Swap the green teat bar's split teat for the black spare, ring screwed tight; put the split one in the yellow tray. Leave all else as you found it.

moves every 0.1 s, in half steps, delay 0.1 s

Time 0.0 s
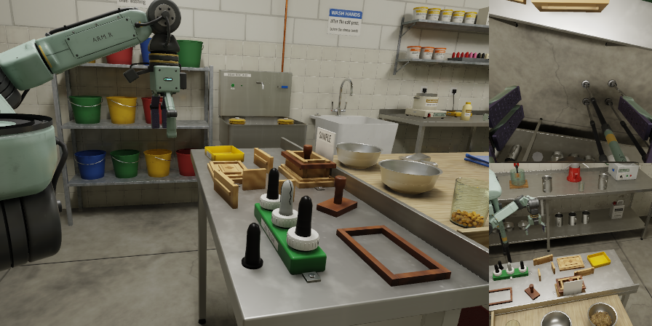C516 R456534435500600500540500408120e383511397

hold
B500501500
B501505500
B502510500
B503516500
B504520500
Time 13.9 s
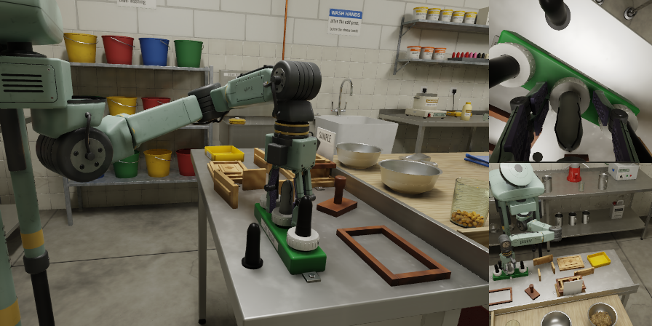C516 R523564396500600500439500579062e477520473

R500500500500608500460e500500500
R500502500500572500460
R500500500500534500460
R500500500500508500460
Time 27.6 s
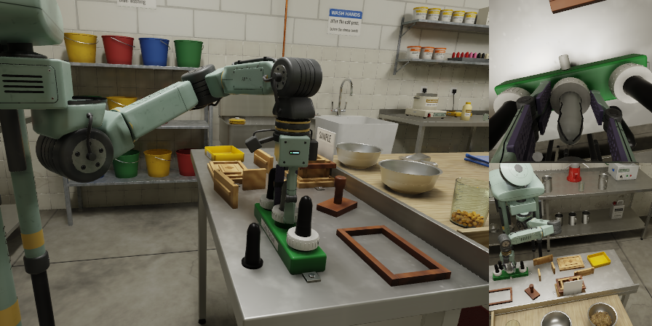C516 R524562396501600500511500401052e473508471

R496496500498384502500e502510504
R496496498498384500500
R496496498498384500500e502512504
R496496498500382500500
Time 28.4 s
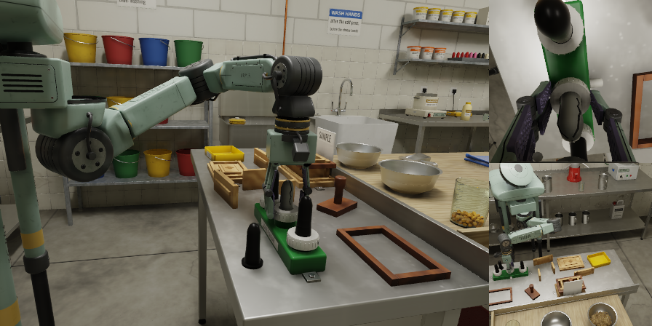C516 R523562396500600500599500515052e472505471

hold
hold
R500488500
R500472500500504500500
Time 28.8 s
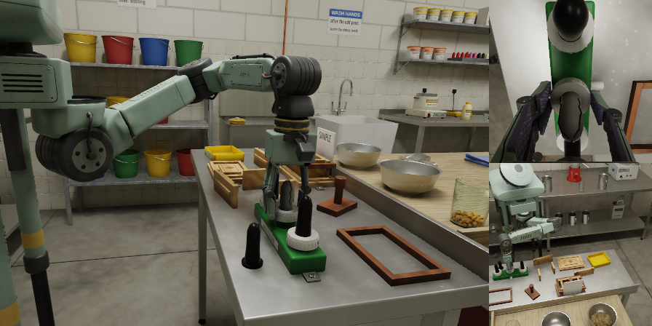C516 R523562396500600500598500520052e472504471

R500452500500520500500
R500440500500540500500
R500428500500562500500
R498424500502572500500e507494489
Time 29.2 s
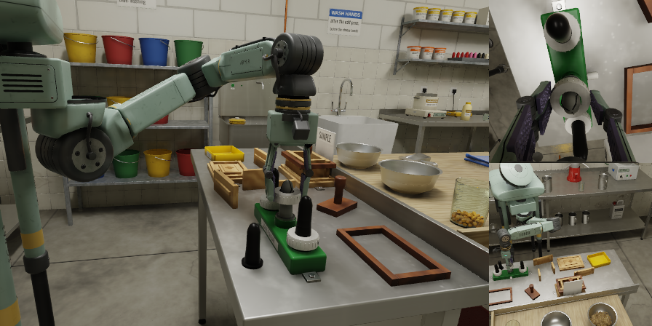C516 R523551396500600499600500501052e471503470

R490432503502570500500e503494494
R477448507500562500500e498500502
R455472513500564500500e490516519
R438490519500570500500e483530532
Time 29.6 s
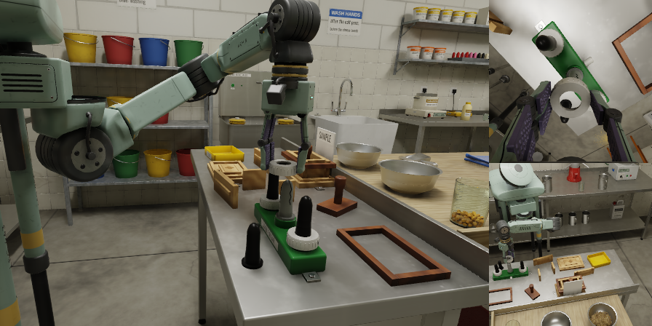C516 R520538397501600500589499454052e472502469

R428502524500574502500e478534537
R428510524500574502500e465516534
R445530516502570502500e471516529
R467552510502562502500e474510523
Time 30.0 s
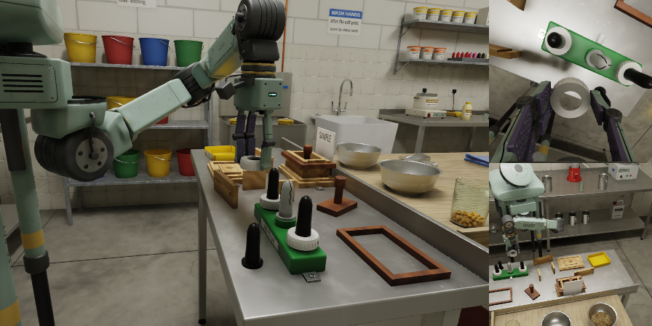C516 R506539402501600500553499415052e467508477

R488580503500538502500e486524520
R496598502e494536519
R500602500e502548518
R500600498e503546514
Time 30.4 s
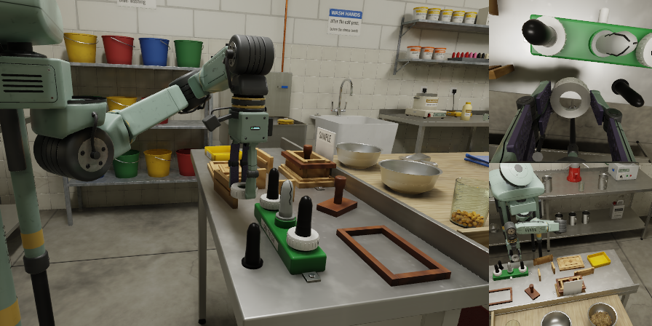C516 R503556403500600500533500405052e463513481

R500582498
R500560500
R500538500
R500524500500500500514
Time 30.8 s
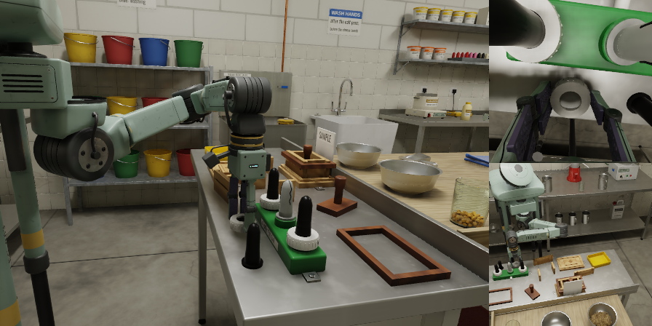C516 R503572402500600500533500406052e464521483

R500512500
hold
hold
hold
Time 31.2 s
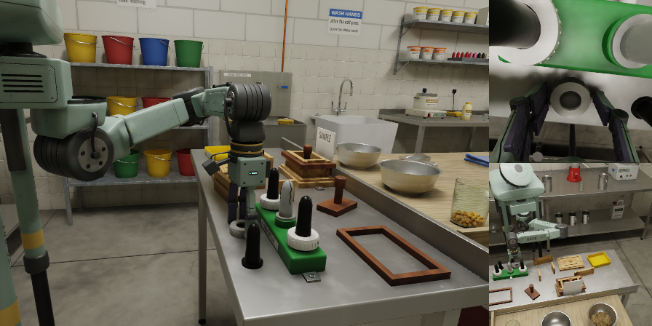C516 R503574402500600500533500406066e464523484

hold
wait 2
R500476500
R500450500500500500472
R500422500
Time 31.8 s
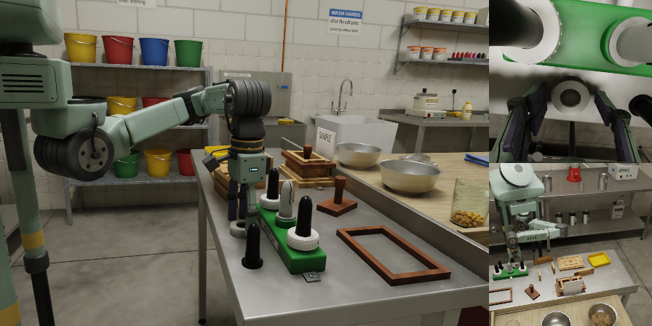C516 R503571402500600500533500406067e464522483

R500406500e493452491
R500398500e493446487
R500398500e496448482
R510414497
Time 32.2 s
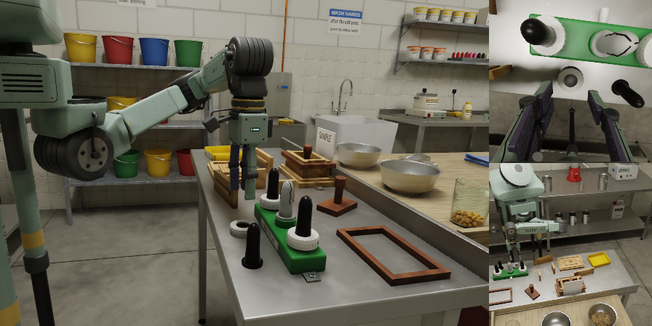C516 R503551402500600500533500406044e463513481

R523434493
R549462485
R570484478
R578500475
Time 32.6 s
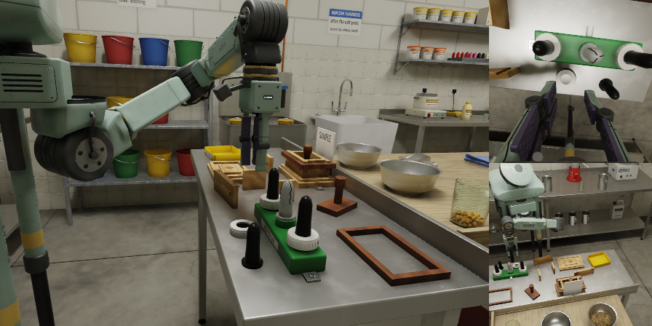C516 R510539400500600500533500406038e466506476

R572508478
R549528487
R525548493e512518499
R510564497e503524510
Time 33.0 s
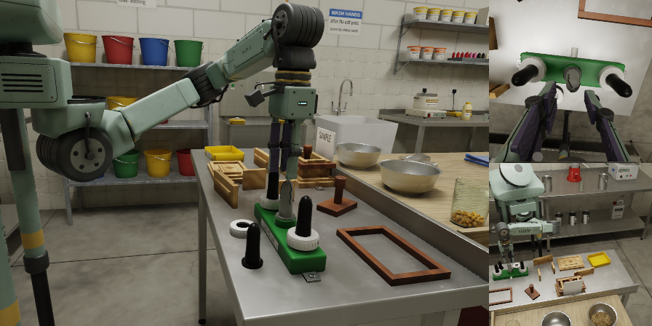C516 R522543397499600500533500406038e475507469

R502566500e501528512
R500552500e501524510
R500534500500500498482
R500516500
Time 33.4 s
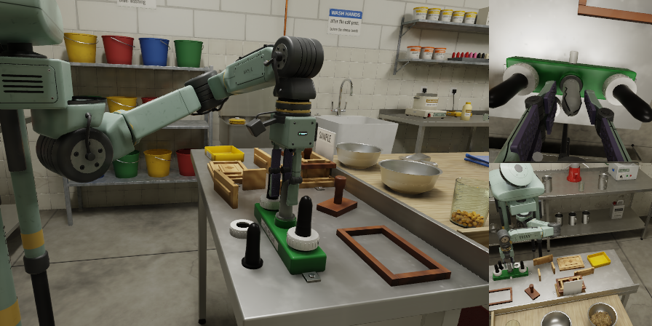C516 R523555396500600500533500406039e476512471

R500508500500500500500
hold
hold
hold
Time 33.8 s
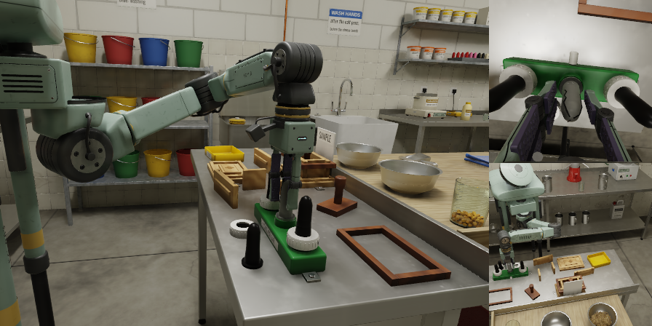C516 R523556396500600500533500406038e476513471

hold
hold
hold
hold
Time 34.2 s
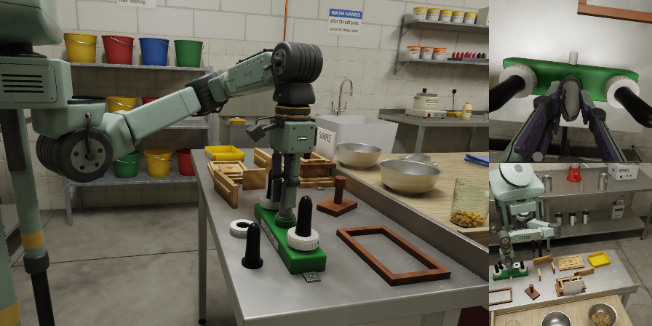C516 R523556396500600500533500406023e476513471

hold
R500486500
R500468500500500500497
R498442500
R498422500
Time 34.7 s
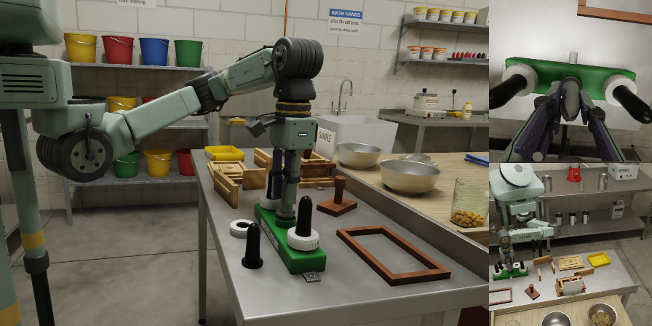C516 R523553396500600500533500406023e476512471

R498414504e492458485
R497418512e487460489
R492442533e477476509
R486468556e467496528
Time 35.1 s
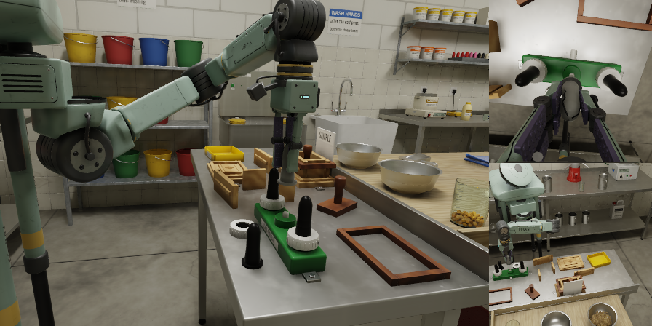C516 R523537397500600500533500406024e474504468

R481492583e453512547
R477504599e438520559
R474508611e416504559
R472508612e411502554
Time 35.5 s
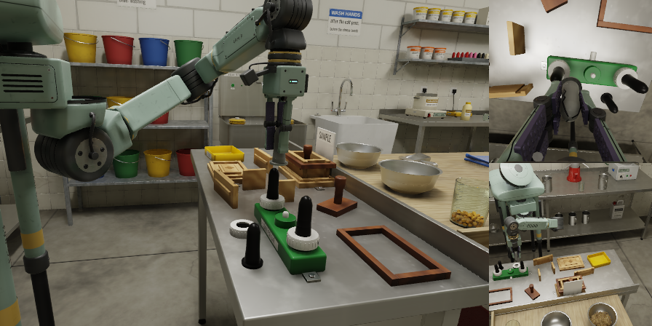C516 R519533413500600500533499406024e465505477

R472508610e419510547
R473508607e414500538
R474508611e415502531
R474508609e416496523
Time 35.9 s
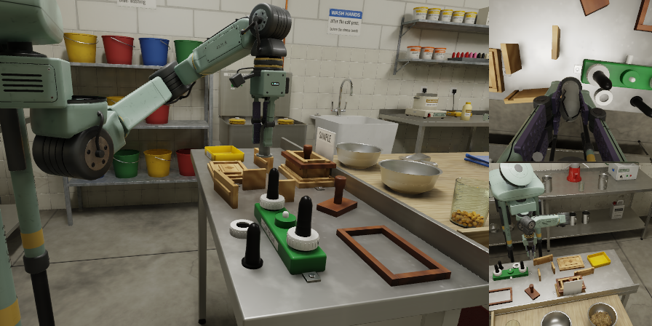C516 R513535436500600499533499405024e446506487

R474508609e420496519
R472508612e428506518
R472508610e439516515
R474510611e436498505
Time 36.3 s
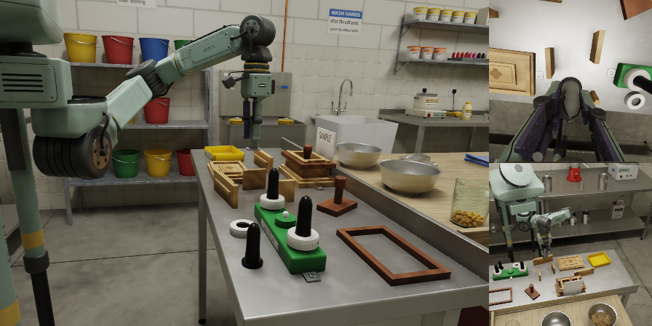C516 R507536459500600499533499406024e429507492

R474508609e442494502
R474506609e454506505
R472508612e462514506
R474510609e463492496
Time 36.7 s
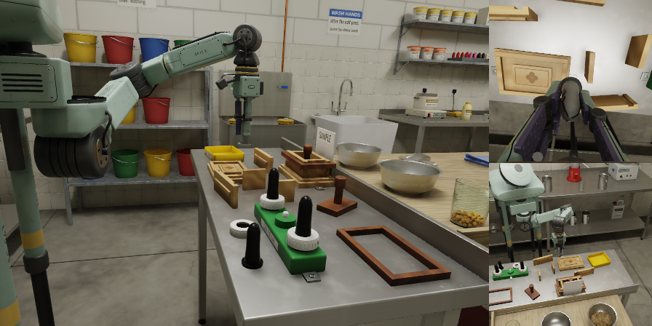C516 R502538483500600499533499406024e418508494

R472508612e469488495
R474506609e482500500
R474508609e492514505
R474510613e498514504
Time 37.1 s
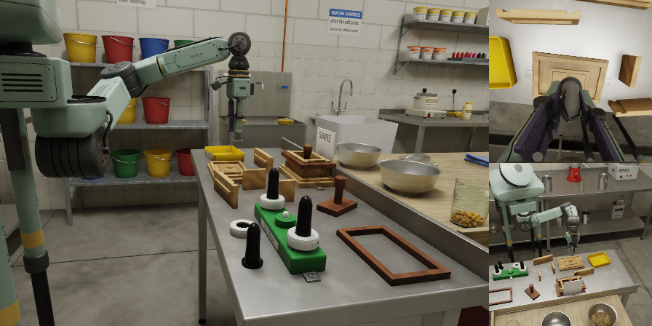C516 R496540505500600499533499405024e412508493

R474508609e506510503
R474508609e512506503
R474508611e523506504
R475508607e530506503
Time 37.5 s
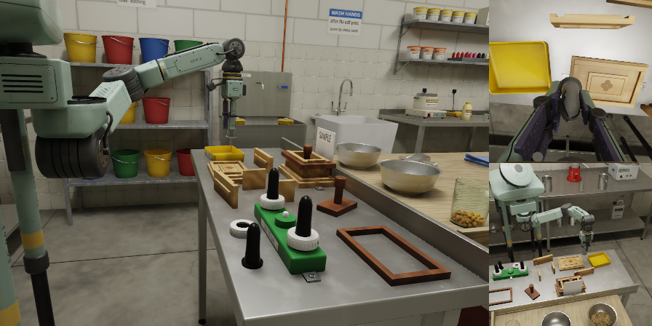C516 R490542529500600499533499406024e413511494

R479512599e536508502
R480518591e541508504
R487534568
R491546547
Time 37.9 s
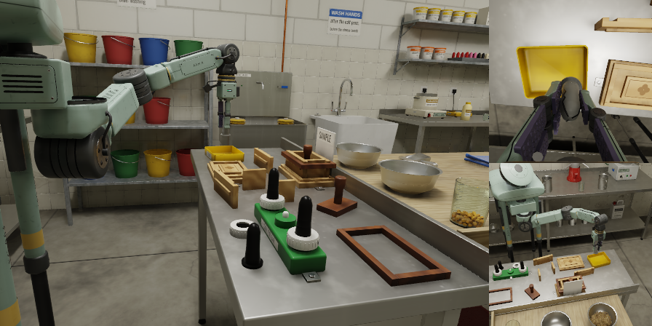C516 R485544550500600499533499406024e420512495

R499550526
R501544510
R502526502
hold
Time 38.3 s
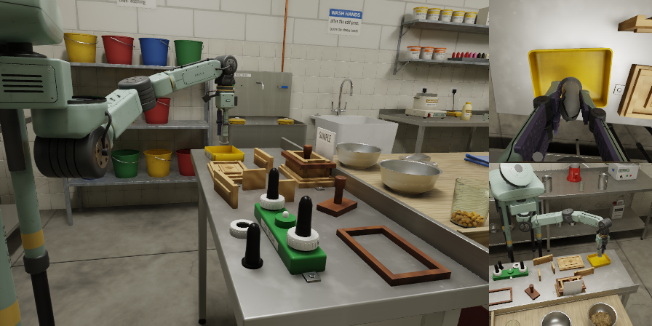C516 R483554557500600500533500406024e421518496

hold
R500500500
hold
R500512500
R500534498
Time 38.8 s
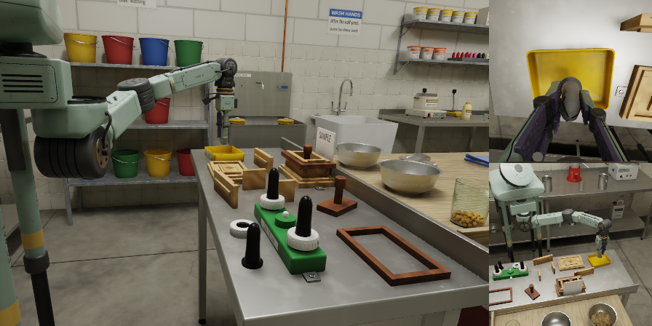C516 R483555557500600500533500406024e421518497

R500550500
R500552500e489520507
R500540500
R500528500
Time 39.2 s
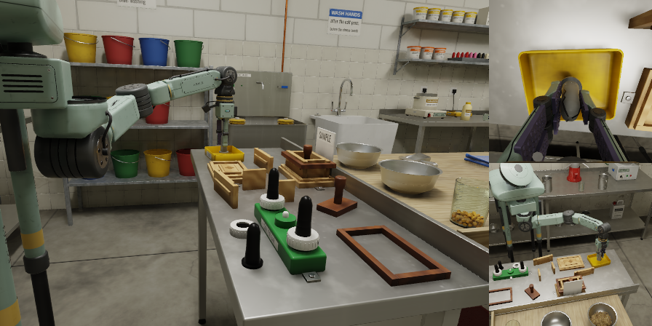C516 R483564557500600500533500406024e418522498

R500516500500500500517
R500508500
hold
R500500500
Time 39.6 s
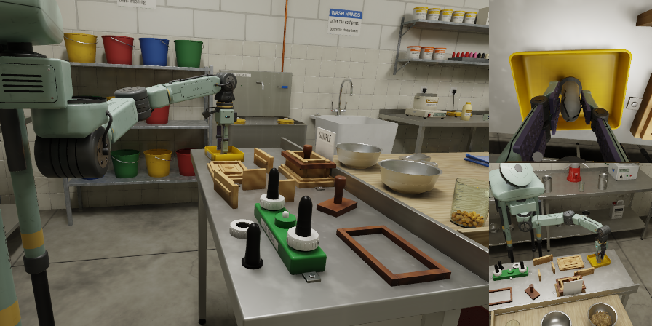C516 R483568557500600500533500406032e417524498

hold
hold
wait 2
R500474500
R500446500
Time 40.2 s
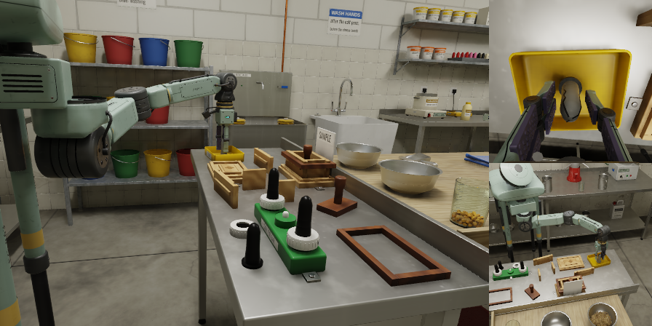C516 R483568557500600500533500406041e417524498

R500420498
R501414492e521450488
R503430474e499460488
R504454447e475474495
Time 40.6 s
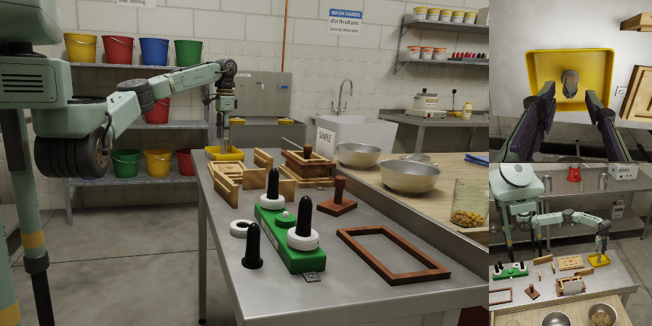C516 R484554556500600500533500406041e421517496

R507478419e449490497
R509490398e443496498
R510496388e447498496
R512496384e457496495
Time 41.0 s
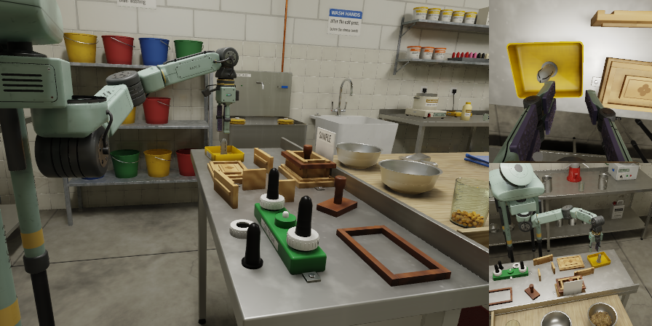C516 R485547541500600501533501406041e412514495

R512496384e467494495
R512496386e475494495
R512496384e481492494
R512496386e491490495
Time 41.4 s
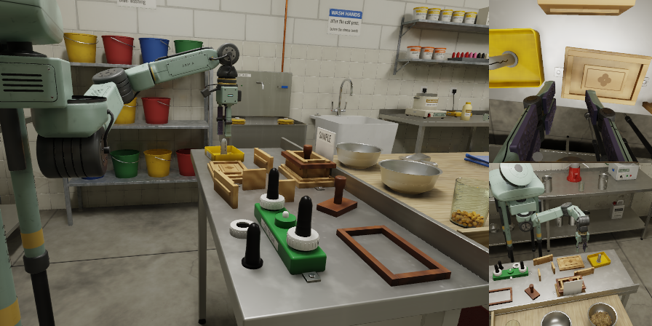C516 R487546517500600501533501406041e404512494

R512496384e498488496
R512496384e504486496
R512496384e510484495
R512496384e515482494
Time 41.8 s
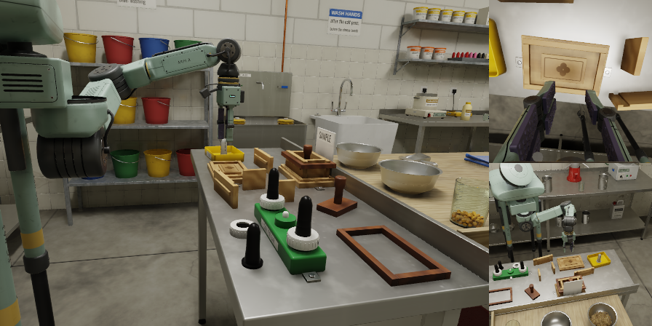C516 R490545494500600501533501406041e403509493

R512494386e521478494
R514494384e527474493
R514496384e535472492
R511496382e541470490
